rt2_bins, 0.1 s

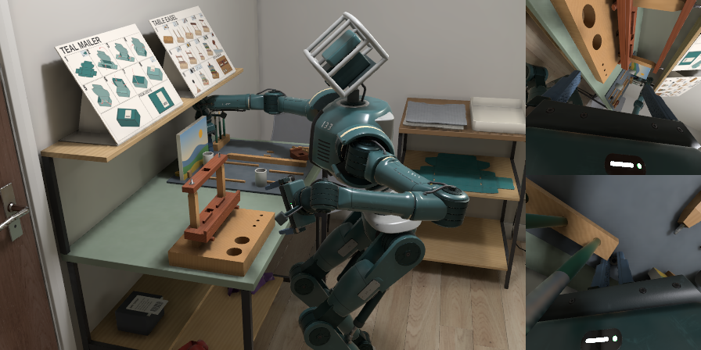R 495 -557 21, -12 -5 -99, -39 92 0, 14. L 309 357 179, 44 -75 -49, 24 -43 87, 110. Base. Camera 445 1655 835, -7 -92 -39, -100 9 -3

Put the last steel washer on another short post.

0 128 128 128 128 128 128 255 128 128 128 128 128 128 0 128 128 128
